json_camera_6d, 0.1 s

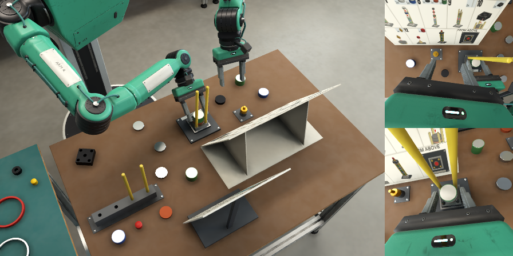R 20 -49 1256, 34 91 25, -87 40 -28, 56. L 138 -167 1181, 12 82 57, -94 27 -19, 64. Camera 1080, 0 -56 -83
{"right": {"position": [0.020, -0.049, 1.256], "rotation": [0.351, 0.122, -0.928, -0.873, 0.401, -0.277], "gripper": 0.056}, "left": {"position": [0.138, -0.167, 1.181], "rotation": [0.306, 0.512, -0.803, -0.945, 0.268, -0.189], "gripper": 0.064}}

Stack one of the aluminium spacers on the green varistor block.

{"right": {"position": [0.014, -0.059, 1.257], "rotation": [0.351, 0.122, -0.928, -0.873, 0.402, -0.277], "gripper": 0.056}, "left": {"position": [0.138, -0.167, 1.181], "rotation": [0.306, 0.512, -0.802, -0.945, 0.269, -0.189], "gripper": 0.064}}
